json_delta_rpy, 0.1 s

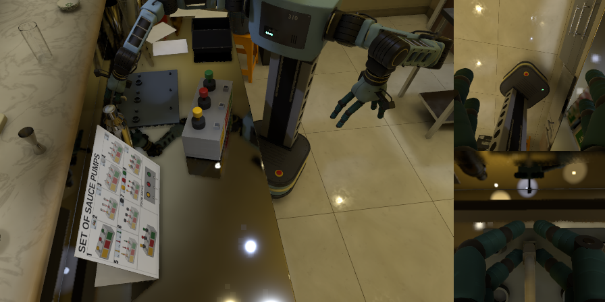R 590 -533 94, 32 -40 -86, -79 -62 0, 8, tips 18 -12 131, 19 12 131, -19 13 132, -19 -14 131. L 422 379 338, 0 0 -100, 73 -69 0, 112, tips 19 66 131, 19 -66 131, -19 -66 131, -19 66 131. Base. Camera 1162 379 1000, -52 -31 -80, -51 86 0

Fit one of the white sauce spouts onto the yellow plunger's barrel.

{"right": {"position": {"x": -0.3, "y": 2.5, "z": 16.8}}}
